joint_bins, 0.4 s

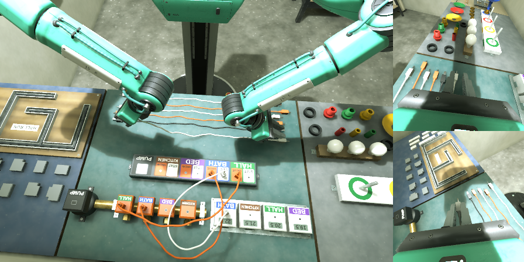R joints 111 21 -124 102 102 -103 1, 525 -204 160, -14 -65 -75, -95 29 -8, 12. L joints 105 25 -133 108 83 -103 -9, 518 298 82, -2 80 -60, 100 3 0, 19. Torso joints 653. Base. Camera 858 50 747, -44 -3 -90, -7 100 0

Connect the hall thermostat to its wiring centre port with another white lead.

128 128 128 128 128 128 128 0 116 120 121 122 121 134 133 44 127 128 128 128
